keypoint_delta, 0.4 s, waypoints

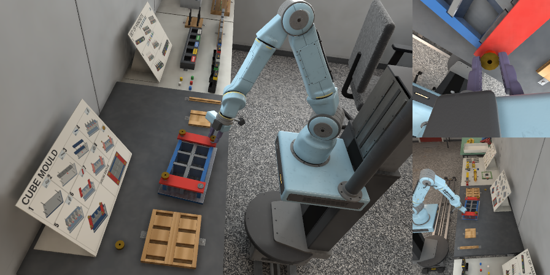R 119 831 807, -24 95 -20, -65 0 76, 25. Base. Camera 928, 7 71 70, 100 -10 0

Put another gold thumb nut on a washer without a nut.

R500501500509500490492499510 B500500500
